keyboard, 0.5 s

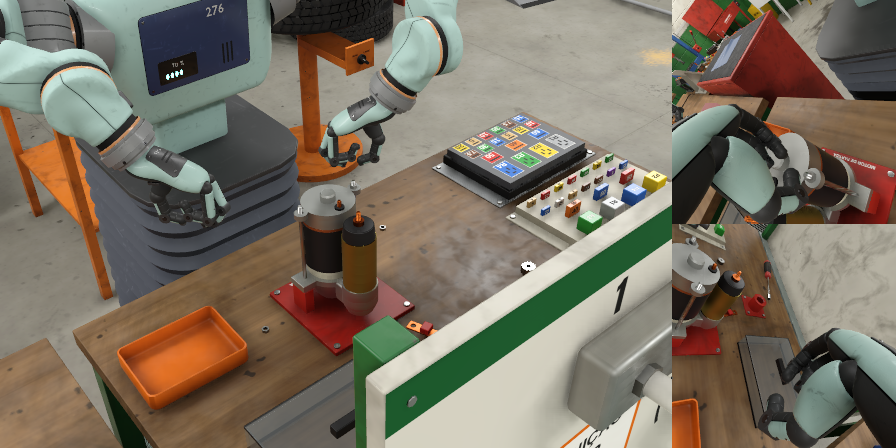R -186 543 727, 1 100 0, 98 0 -20, 8, tips 15 25 91, 15 54 92, 6 36 62. L 3 583 910, 0 100 0, 99 0 15, 6, tips 15 -26 91, 15 -53 91, 5 -37 63. Base. Camera 795, -2 60 80, 100 3 0

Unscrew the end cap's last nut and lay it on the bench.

L> d1 f7 q23 x1
